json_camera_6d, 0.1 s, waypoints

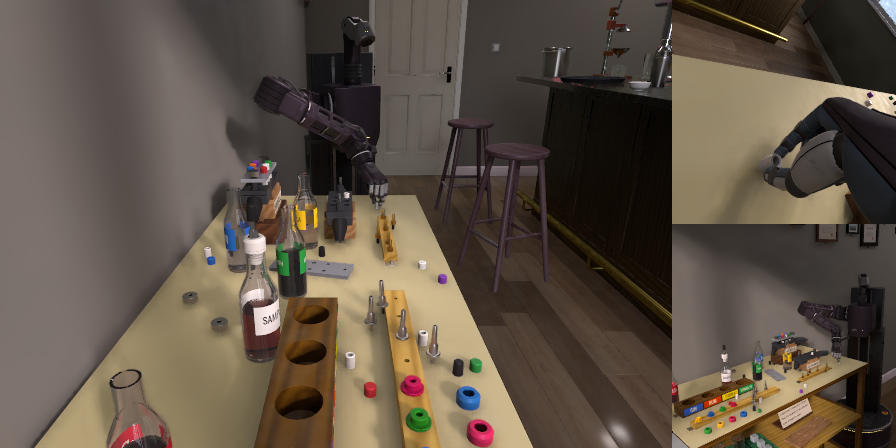R 122 -67 1375, 1 94 35, 63 27 -73, 4, tips 13 27 104, 13 50 105, 6 37 58, -8 33 51, -18 33 47. Base. Camera 1245, -1 -94 -35
{"arm": {"position": [0.122, -0.067, 1.375], "rotation": [0.780, -0.229, 0.583, 0.626, 0.265, -0.733], "gripper": 0.004, "thumb": [0.013, 0.027, 0.104], "index": [0.013, 0.050, 0.105], "middle": [0.006, 0.037, 0.058], "ring": [-0.008, 0.033, 0.051], "little": [-0.018, 0.033, 0.047]}, "base": [0.000, 0.000, 0.000]}

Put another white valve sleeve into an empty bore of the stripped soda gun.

{"arm": {"position": [0.122, -0.067, 1.375], "rotation": [0.782, -0.227, 0.581, 0.623, 0.266, -0.735], "gripper": 0.000, "thumb": [0.014, 0.033, 0.103], "index": [0.014, 0.045, 0.104], "middle": [0.005, 0.036, 0.057], "ring": [-0.008, 0.034, 0.050], "little": [-0.018, 0.033, 0.045]}, "base": [0.000, 0.000, 0.001]}
